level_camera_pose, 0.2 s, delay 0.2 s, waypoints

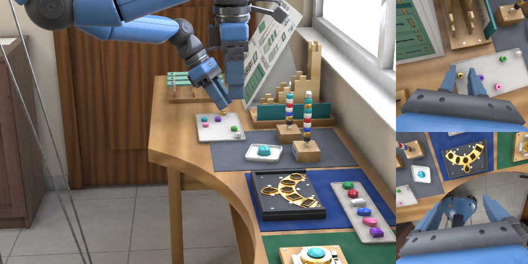R 60 326 1136, 2 100 1, 2 0 -100, 94. L 58 511 1612, 52 83 -19, -35 0 -94, 30. Base. Camera 553, -1 35 94, 100 3 0
R515581534502600501502500400094 L515628653552583481465500406030 B500500500

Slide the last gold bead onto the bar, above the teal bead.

L515631653552583481465500406030
